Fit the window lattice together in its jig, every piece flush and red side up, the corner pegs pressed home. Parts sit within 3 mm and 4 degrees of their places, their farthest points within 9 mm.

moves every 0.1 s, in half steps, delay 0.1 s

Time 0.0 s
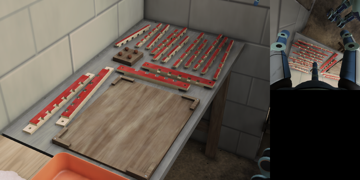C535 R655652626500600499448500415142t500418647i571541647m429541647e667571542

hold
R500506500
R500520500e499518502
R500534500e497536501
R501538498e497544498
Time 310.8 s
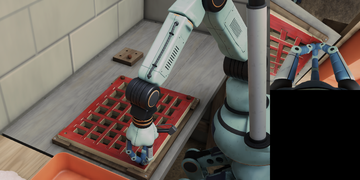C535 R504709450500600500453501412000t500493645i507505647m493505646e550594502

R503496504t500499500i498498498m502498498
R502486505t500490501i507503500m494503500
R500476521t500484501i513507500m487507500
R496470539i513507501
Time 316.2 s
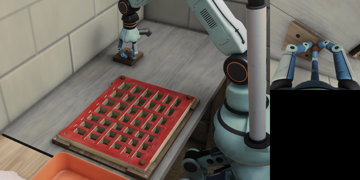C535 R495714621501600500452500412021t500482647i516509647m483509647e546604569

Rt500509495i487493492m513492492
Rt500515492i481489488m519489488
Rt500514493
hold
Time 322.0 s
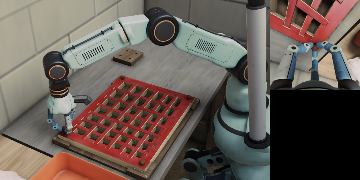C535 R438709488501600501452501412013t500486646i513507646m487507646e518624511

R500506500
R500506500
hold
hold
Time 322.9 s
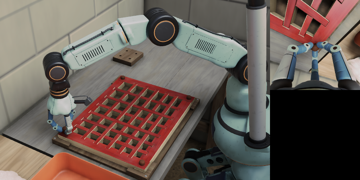C535 R438710488501600501452501412013t500486646i513507646m487507646e518624511

Rt500506497i493496496m507495496
Rt500499500i501500500m499500500
Rt500497500i502501500m498501500
Rt500496500i504502500m497502500
Rt500497500m497502500
Rt500498500i503502500
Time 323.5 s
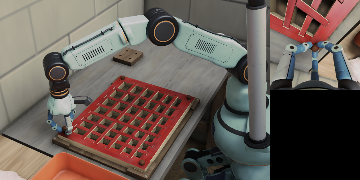C535 R438710488501600501452501412020t500482646i515508646m484509646e518624511

Rt500498500
Ri502501500m499501500
R500496500
R500492500t500499501
R500484500i500501501
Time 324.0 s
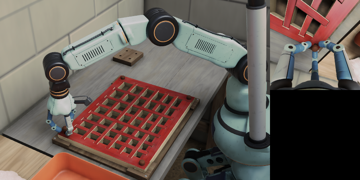C535 R438710488501600501452501412025t500480646i518510646m482510646e518624511

R500478500t500501501i499500501m501500501
R500478500t500505500i496498500m504498500
R500482500t500505500i495497500m504498500
R500490500t500506500i495497500m505497500
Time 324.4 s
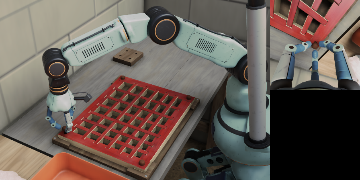C535 R438706488501600501452501412025t500480647i518510647m482510647e519623511

Rt500505500i495497500m504498500
Rt500505500i495497500m504498500
Rt500505500i495497500m505497500
Rt500505500i495497500
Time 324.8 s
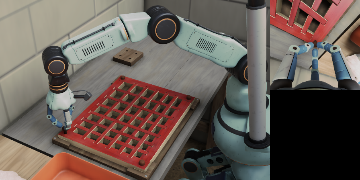C535 R438705488501600501452501412011t500488647i512507647m488507647e519623511

Rt500505500i495497500m505497500
Rt500505500i495497500m505497500
R500502500498500499500m505497500
R500504500t500504498i495497497m504498498
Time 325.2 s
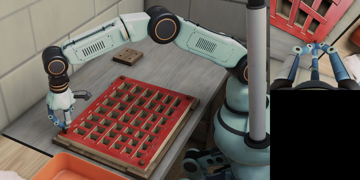C535 R438705488501600501452501412001t500492647i507504648m492505647e519623511

R500506500t500506497i492496496m506496496
R500508500t500507496i491495494m508496495
R500510500t500508496i490494494m509495495
R500514500
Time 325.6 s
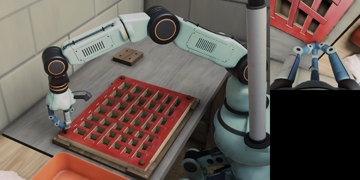C535 R438705488501600500452501412000t500493647i507504648m493504647e519623512

R498518499
R497518501
R499516502
R500520500
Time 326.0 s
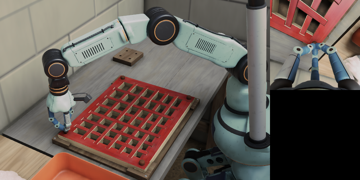C535 R438707488501600500452500412000t500494647i506504648m493504647e518624511

R500524500
R500528500
R499532502
R499538502
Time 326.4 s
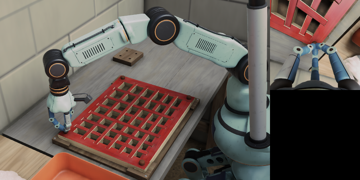C535 R438708488500600500452500412000t500494647i507504648m493505647e518624511

R499534502
hold
hold
R499518502
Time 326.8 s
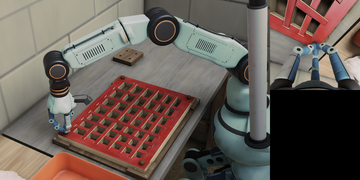C535 R438709488500600500452500412000t500496646i507506648m493506648e518624511

R501506503t500505498m508493495
R501496503t500498499i496495496m503496496
R502486501t500487501i507502498m492502499
R509468505t500483500i515507499m485507499
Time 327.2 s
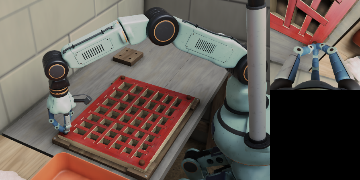C535 R438709488501600500452501412000t500495646i507506648m493506647e518624512

R516452504t500482501i515508500m485508501
R524438506
R527428508i505503500m495503500
R529428509
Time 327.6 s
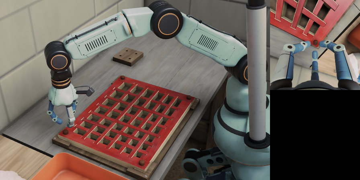C535 R441699489501600500452500412032t500476647i520512647m479512647e522618513

R526434507
R519448506
R514462503
R508480502
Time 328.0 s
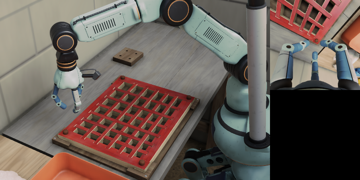C535 R447685490501600500452500412036t500474647i522513646m477513646e529609515

R503494502
R500500500
hold
hold
